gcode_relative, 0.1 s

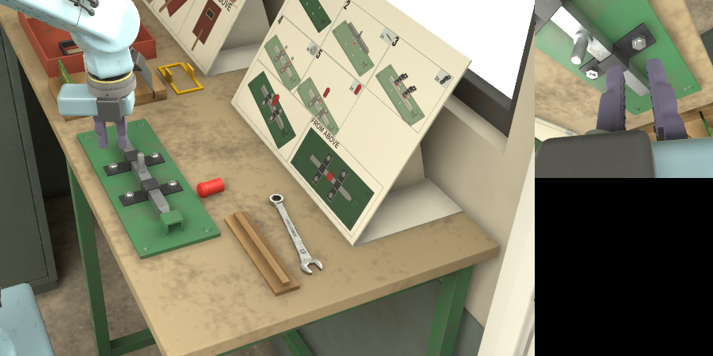R 355 249 990, 2 1 -100, -90 43 -1, 18. Camera 111 -741 1667, 36 72 -60, 90 -43 2

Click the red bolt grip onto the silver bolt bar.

G91 G1 X3.3 Y-3.3 Z4.7 A-0.4 B-0.6 C4.9 S33.2
